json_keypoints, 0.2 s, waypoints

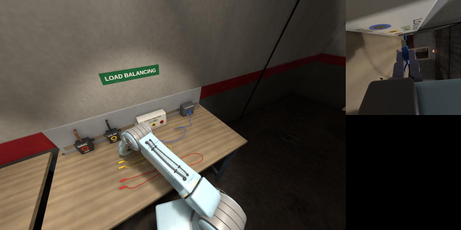R 666 236 85, 70 -71 -5, 4 -3 100, 11. Base. Camera 23 166 746, 75 -17 -64, -22 -98 0
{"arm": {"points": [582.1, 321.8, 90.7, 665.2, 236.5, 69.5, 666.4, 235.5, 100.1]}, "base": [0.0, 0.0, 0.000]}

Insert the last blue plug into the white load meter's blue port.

{"arm": {"points": [587.1, 324.5, 88.6, 668.5, 236.8, 75.0, 669.2, 236.6, 95.0]}, "base": [0.3, -0.4, 0.000]}
